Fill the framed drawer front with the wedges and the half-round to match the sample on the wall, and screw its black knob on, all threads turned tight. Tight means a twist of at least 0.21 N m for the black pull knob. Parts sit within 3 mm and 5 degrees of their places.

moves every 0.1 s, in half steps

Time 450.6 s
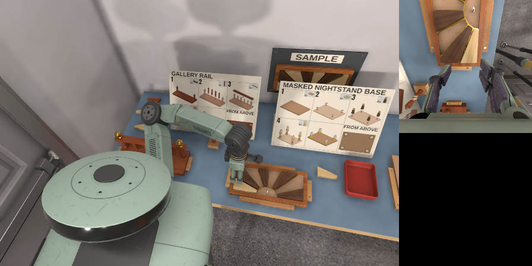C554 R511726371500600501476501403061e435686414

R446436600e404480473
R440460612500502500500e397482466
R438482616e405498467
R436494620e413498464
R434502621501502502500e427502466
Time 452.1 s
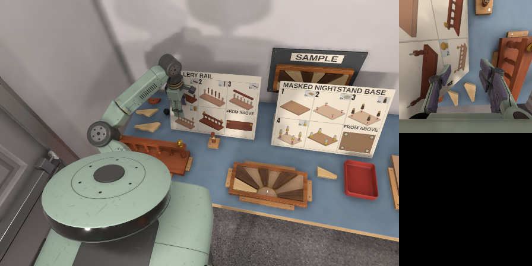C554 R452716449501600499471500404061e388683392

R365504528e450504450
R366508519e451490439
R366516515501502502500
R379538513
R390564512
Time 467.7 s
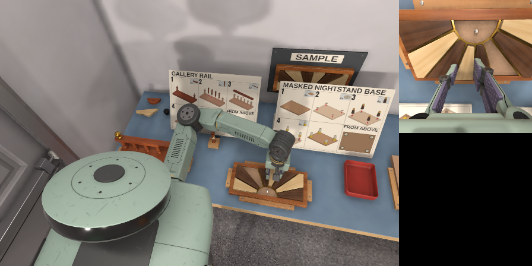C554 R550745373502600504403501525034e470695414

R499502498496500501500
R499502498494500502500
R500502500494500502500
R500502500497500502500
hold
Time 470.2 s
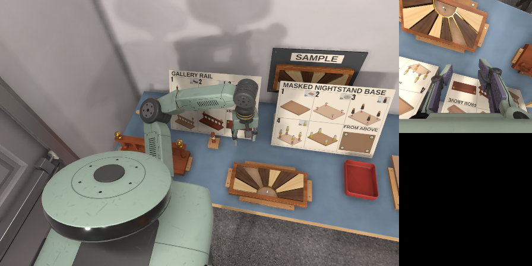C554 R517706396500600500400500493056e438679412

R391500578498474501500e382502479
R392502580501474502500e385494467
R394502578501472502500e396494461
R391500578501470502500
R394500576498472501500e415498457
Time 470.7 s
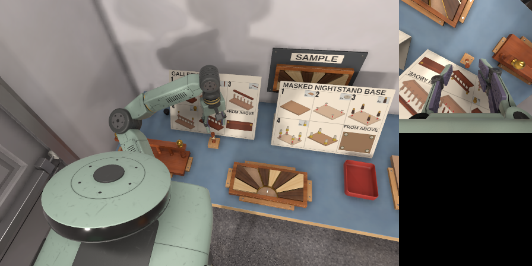C554 R490706416501600500405501469056e409680404

R394502578500472503500e420490449
R394500576501470502500e432496453
R393500577501470502500e442510463
R395500577501472502500e453512469
R395502577501472502500e461488459
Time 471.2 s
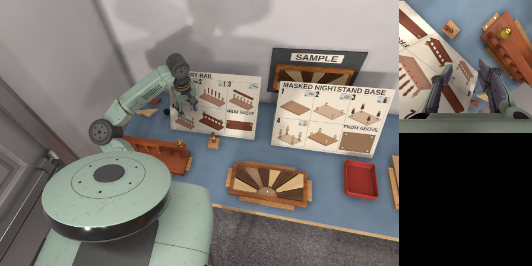C554 R463706436501600499416500446056e392680394

R397500576501472502500e469482460
R392498580501470502500e475490471
R395500577501472502500e483504487
R394502578501472502500e491506494
R397502576501474502500
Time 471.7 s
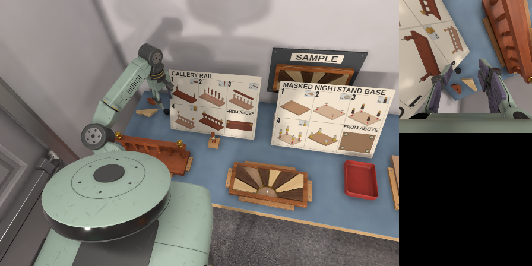C554 R435706456500600499432500427056e387679388

R392502580501474502500
R394508578503476500500
R399520575503478500500
R402540573501478502500
R416562565502480503500
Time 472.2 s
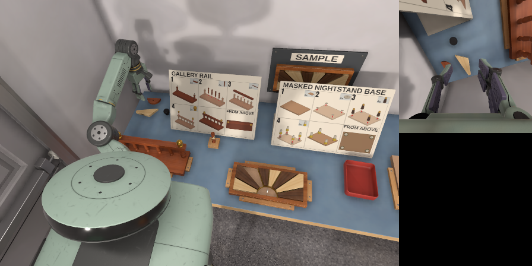C554 R408711474501600499449499414056e389682392

R431590554502480503500
R452608539501482502500
R475614523501486502500
R491604511503490500500
R498582504503494500500
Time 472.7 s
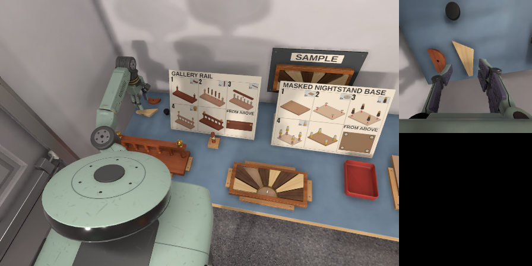C554 R399738481500600500460500408056e386695394

R501554502501496502500
R503526500
R501508502500500500500
hold
hold
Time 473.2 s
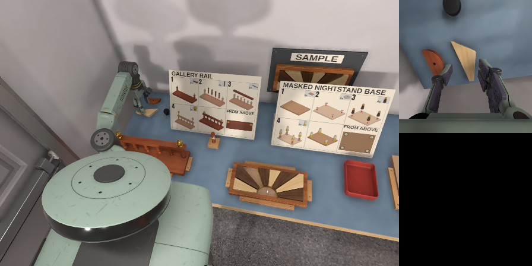C554 R399742482500600500461500408056e385698394

R502516496
R503532493
R501540494
R500532497
R502520499
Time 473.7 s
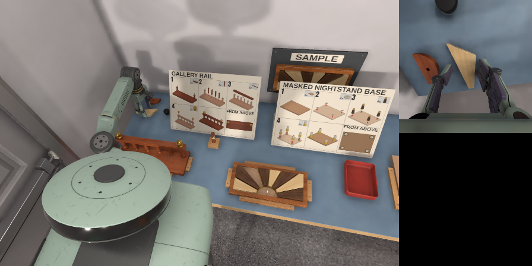C554 R400750480500600500461500408056e383701393

R500508500
hold
hold
R500500500500500500460
R500500500500500500460
R500500500500500500460
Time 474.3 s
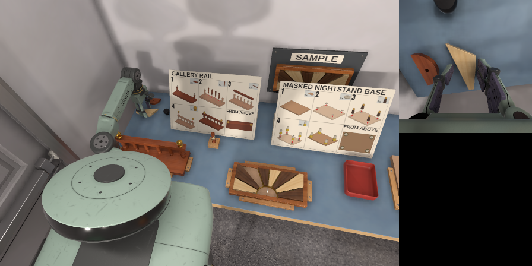C554 R400750481500600500461500408048e382702393

R500500500500500500460
R500500500500500500460
R500500500500500500490
R500500500500500500490
R500500500500500500490
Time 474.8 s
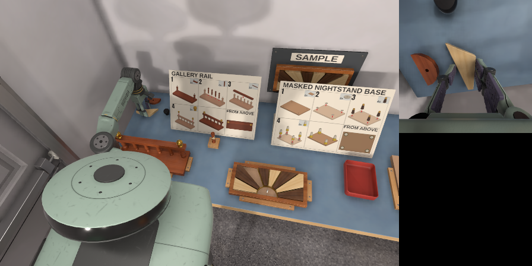C554 R400750481500600500461500408040e382702393

hold
hold
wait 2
R500474500
R500446500500498500500
R500412500500492500500
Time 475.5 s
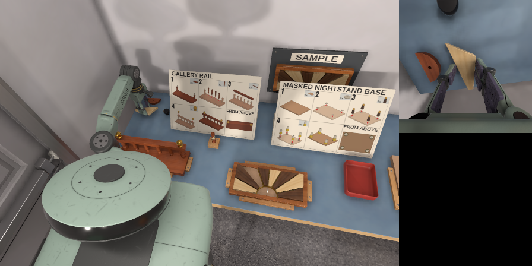C554 R399745481500600500461500408040e383699393

R502390499500484500500
R509376491500478500500
R518376480500474500500
R534382461500470500500
R549398441499468498500
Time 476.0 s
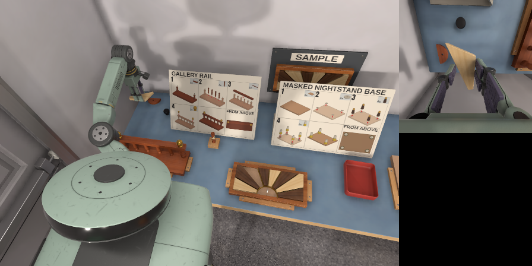C554 R403715477500600501480501402040e388684392

R566424421499466498500
R577450408499464498500
R584476401499462498500
R586492397498460497500
R588500396498458497500
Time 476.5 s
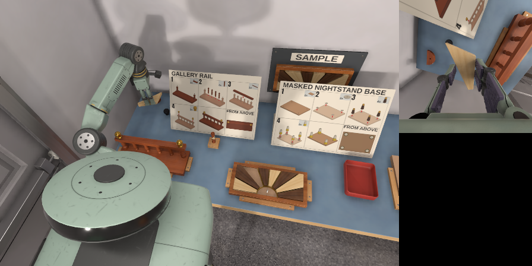C554 R422703454500600502513502401040e382675379

R589502394498456497500
R588502396498456497500e488478462
R587502398498456497500e491490477
R593502397498454497500e496504498
R596502400498452497500e505496504
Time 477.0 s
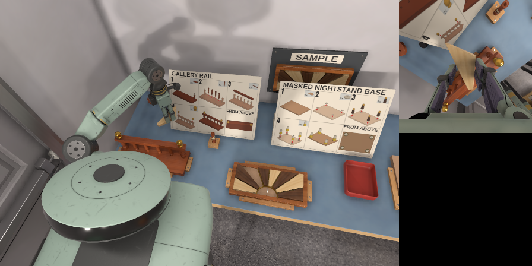C554 R445704427501600502550502414040e379671371

R597502409498454497500e516490516
R603500414500454497500e529490533
R609500419500454497500e542502559
R613502424499454498500e557500570
R615502430499454498500e575502581
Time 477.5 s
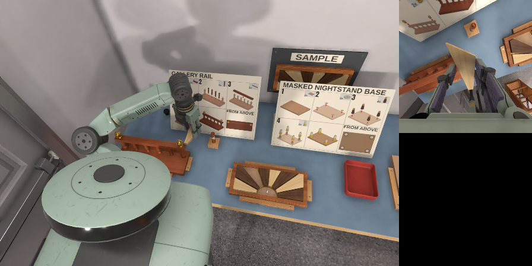C554 R472704406501600503581502441040e388669381

R620502434500456497500e595506592
R621500438500458497500e608502585
R623502442500458497500e622498575
R626506442500460497500e634498564
R624514443500462497500e641510559
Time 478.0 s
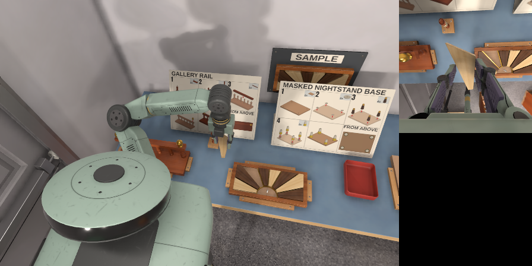C554 R503704390499600505597502476040e417668401

R616534446500464497500e638524552
R607558450500464497500e629534543
R587588460500468497500e599542532
R565608471500472497500e568538523
R539618482499476498500e540542521
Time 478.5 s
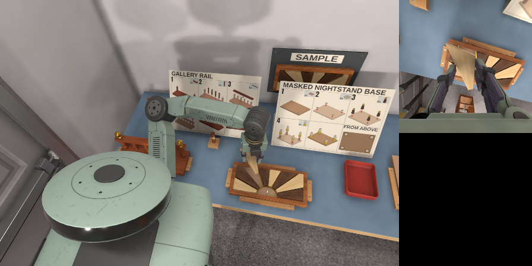C554 R527721378498600505600502505040e446675410

R520614493499480498500e525564529
R508596497499486498500e515568528
R502570499500492497500e506548518
R500536500
hold
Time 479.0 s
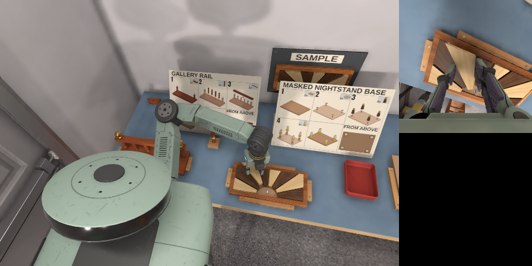C554 R529741377499600505599501516040e450686415

hold
hold
R500502500
R500506500
R502510499
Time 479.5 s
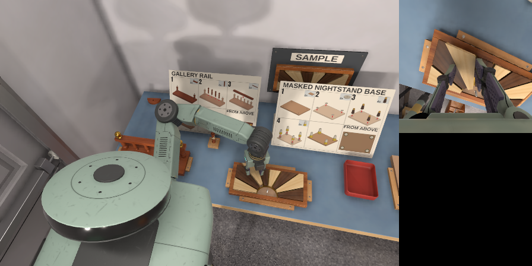C554 R530742377499600505599500516040e450687415

R502512499
R499512498
R499510498
R500508497
R500506497498500501500
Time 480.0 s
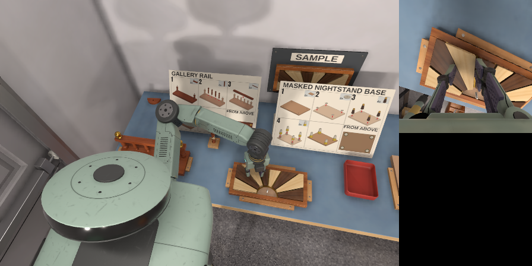C554 R530745377499600505599500516040e450688416

R502506496497500500500
R502506499496500498500
R502506499496500498500
R500504500494500499500
R500506500494500499500
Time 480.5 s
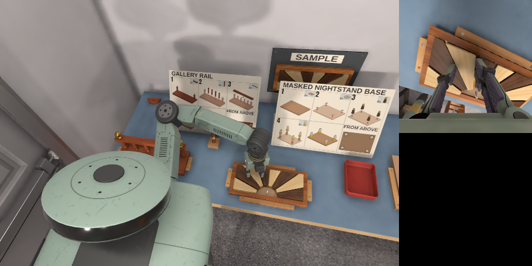C554 R530745377500600501599500516040e450689416

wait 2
R500504500
R500500500
R500496500502500499500
R500492503506500501500
R501494504510500503500
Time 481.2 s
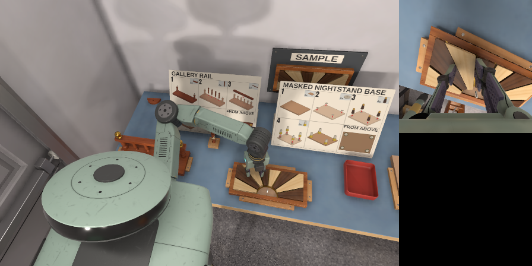C554 R530744377499600503599500516040e449688416

R501500502
R500506500
R500506497497500500500
hold
R500502497494500499500
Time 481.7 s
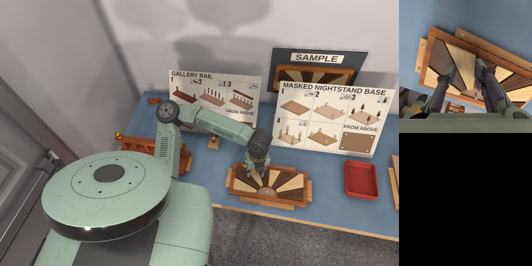C554 R530745377499600504599501517040e450688416

R499502498493500497500
hold
R500502500497502500500
R500502500
hold
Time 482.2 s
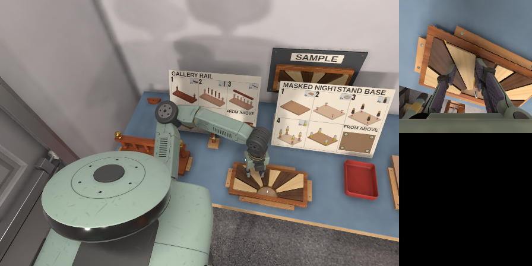C554 R530745377500600500599500516040e449690416

R500502500500500500500
hold
R500502500500500500512
hold
hold
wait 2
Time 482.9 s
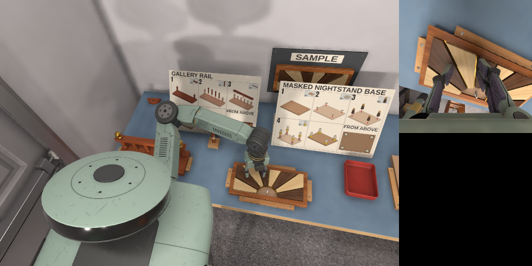C554 R530746377500600500599500516052e449690416

hold
R498490501
R498468501
R492438506500498500500
R482410513500492500500e477466489
R464398528500488500500
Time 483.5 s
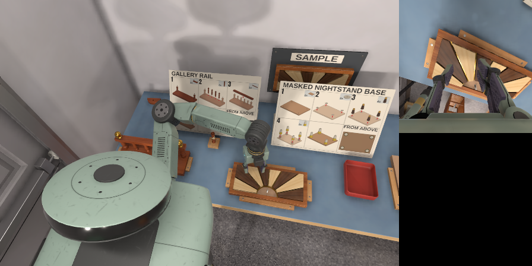C554 R528734378500600500598500518052e446685415

R444404545500486500500
R423424560500484500500
R407448574500480500500e396502486
R399472579500478503500e394518485
R396490582500478503500e390514473
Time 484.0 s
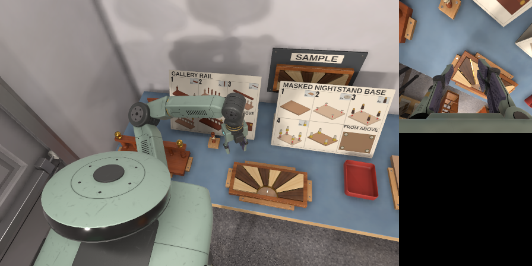C554 R509717393501600500594499533052e424683411

R394498583500476503500e385498457
R393500584501474502500e389502451
R394500583501474502500e402496445
R394500583501474502500e411492441
R393500584501472502500e423498444
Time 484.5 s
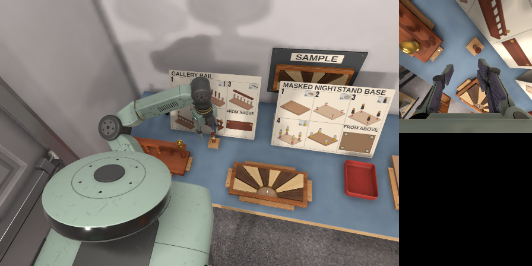C554 R481716415500600500585500553052e397683398

R396500582500472500500e439510455
R394502583500472500500e447490447
R394500583501472502500e456482448
R395500580501472502500
R396500582501472502500
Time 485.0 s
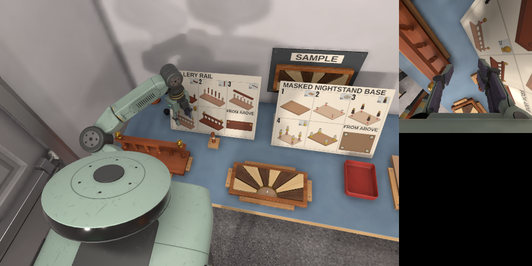C554 R455716435501600500569500572052e383682386

R394502586501470502500
R398500585501472502500
R401500588501472502500
R407502594501474502500
R413502602501474502500
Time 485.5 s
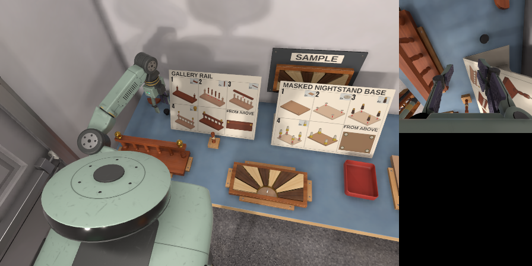C554 R428716457501600499549500587052e382683386

R421500610502474503500
R433502612502476503500
R448506609504480502500
R460512602503482500500
R470528588502484503500
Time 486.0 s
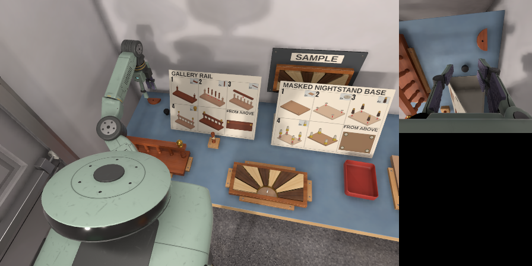C554 R412717484501600499531501595052e398684400

R477546578502486503500
R483560566504488502500
R486582552504488502500
R491596536502490503500
R496586522501492502500
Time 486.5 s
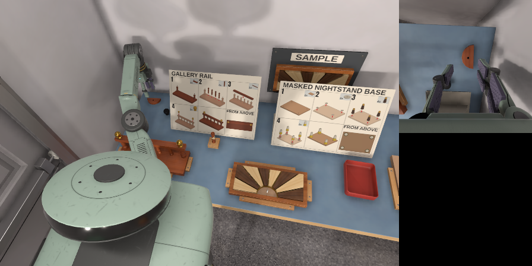C554 R406735499501600499520500598052e414694411

R503560510
R502530503
hold
hold
R503502500
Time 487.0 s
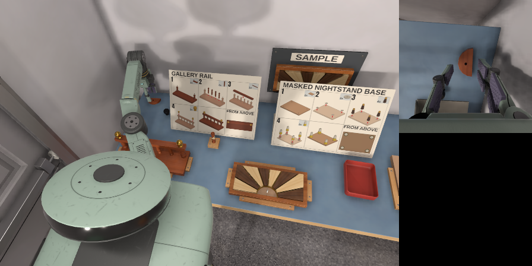C554 R406743500500600500518500598052e411698411

R503516500
R504532499500498500500
R504538499
R503534500
R500520500
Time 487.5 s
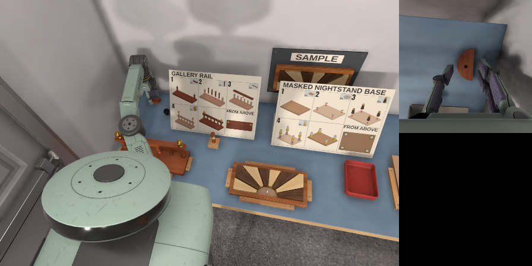C554 R407749500500600500517500599052e408701411

R500508500
hold
hold
R500500500500500500460
R500500500500500500460
R500500500500500500460
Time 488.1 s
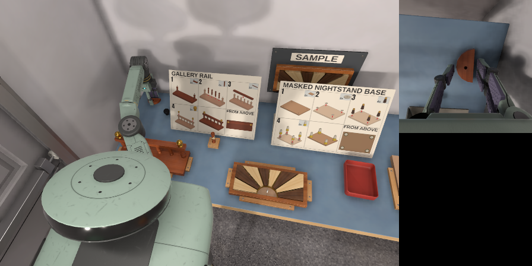C554 R407750500500600500517500599045e408701410

R500500500500500500460
R500500500500500500462
hold
hold
hold
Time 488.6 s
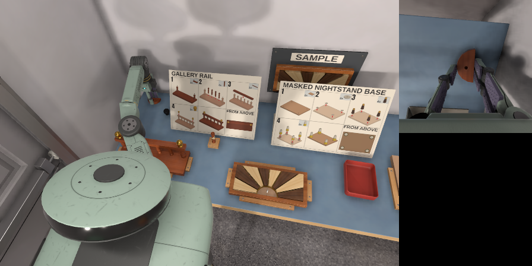C554 R407750500500600500517500599037e408701410

hold
hold
R500476500
R502448499500502500500
R502412496500510500500
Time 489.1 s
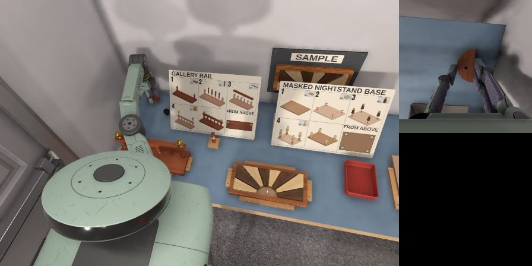C554 R407746500500600500518500598037e409699411

R505394489500522500500
R510382473500530500500
R517388456498534501500
R522412438498536501500
R527440424500536500500
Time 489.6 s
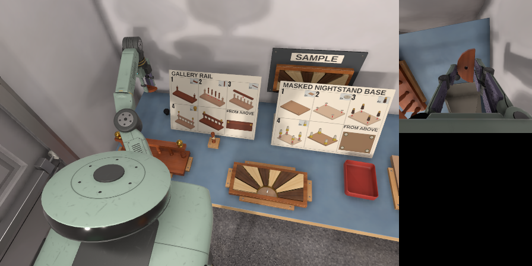C554 R410719492500600500542500591037e407685406

R532466411499538498500e406486437
R542482397498542497500
R554494383497550500500
R564500383497554500500
R575502385496558498500
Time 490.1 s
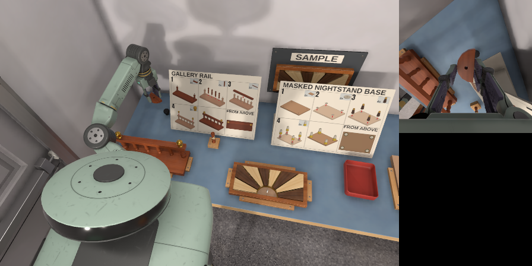C554 R422713466499600502574500567037e385683388

R581502393496558498500e470492462
R589502397496560498500e482482468
R594500401496562498500
R597502409496564498500
R599502412497566500500
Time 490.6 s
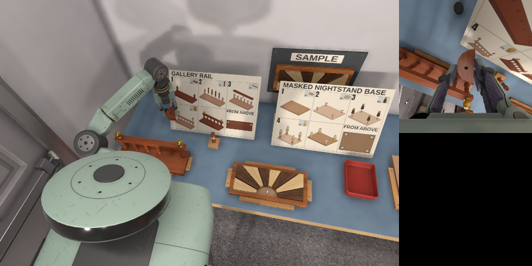C554 R445714440500600501598500519037e381681382

R601502411497566500500
R604500408499566498500
R604502411499566498500
R602502412497566500500
R602502412497566500500
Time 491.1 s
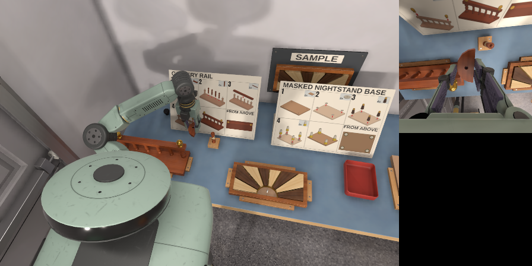C554 R471714417499600501592501461037e389680391

R602500412497564500500
R602500410499564498500
R601500411498564497500e590498554
R602502412498562497500
R604502411497560500500
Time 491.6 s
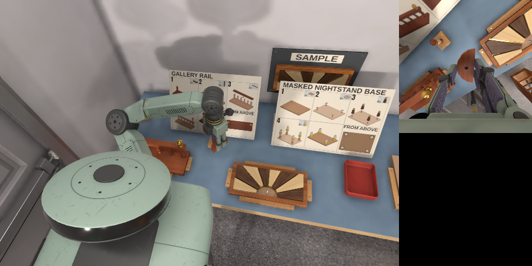C554 R496714395500600500557501418037e410678404

R602502412499558498500e625498544
R601500411499556498500e632502536
R602504410499554498500e635498524
R602510412499550498500
R597524416499546498500
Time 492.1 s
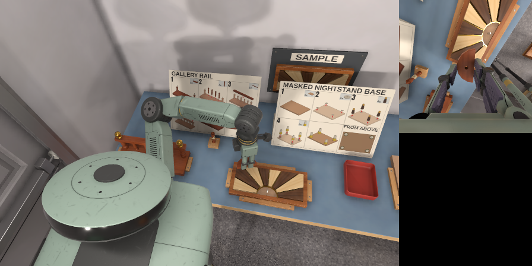C554 R522715373499600500512501401037e444676411

R592548422499542498500
R578570434499538498500
R557590452499534498500
R535594470498526497500
R517578486498516497500
